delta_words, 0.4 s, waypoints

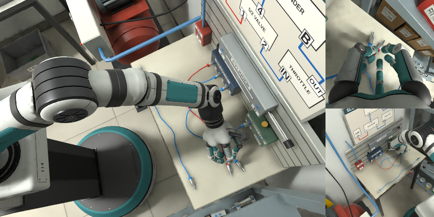R 91 834 62, 26 72 -65, -97 22 -14, 25, tips 0 -21 147, 19 -7 146, 12 17 146, -12 16 147, -19 -6 146. Camera 884, -15 95 28, 99 16 0

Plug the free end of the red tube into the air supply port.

R right 9 down 23 near 22 tipaway 0 close 1t500500500i500500500m500500500r500500500l499499500
